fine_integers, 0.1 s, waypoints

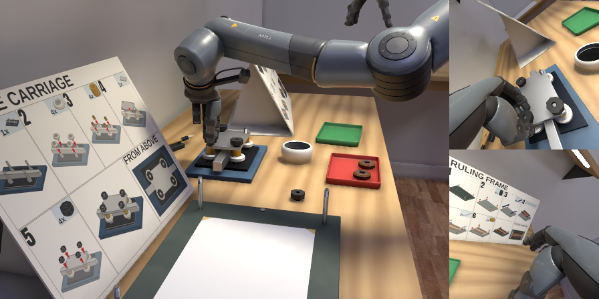R 529 -144 293, 0 0 -100, 100 0 0, 96, tips 17 -13 122, 29 106 123, 6 107 125, -18 107 121. L 586 445 77, -1 0 -100, -66 75 1, 21, tips 17 -28 123, 25 -67 124, 6 -66 124, -14 -42 56. Camera -95 1139 395, 64 -69 -34, -74 -68 0
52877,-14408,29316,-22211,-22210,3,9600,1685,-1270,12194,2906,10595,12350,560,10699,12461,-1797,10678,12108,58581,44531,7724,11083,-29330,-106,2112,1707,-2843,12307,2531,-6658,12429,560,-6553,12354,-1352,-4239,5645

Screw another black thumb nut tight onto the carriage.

52953,-14341,29326,-22251,-22171,4,9600,1682,-1266,12195,2905,10594,12351,560,10697,12462,-1797,10676,12109,58728,44666,7924,11047,-29402,-47,2517,1587,-2630,12307,2539,-6944,12434,560,-6861,12353,-1328,-4162,5687
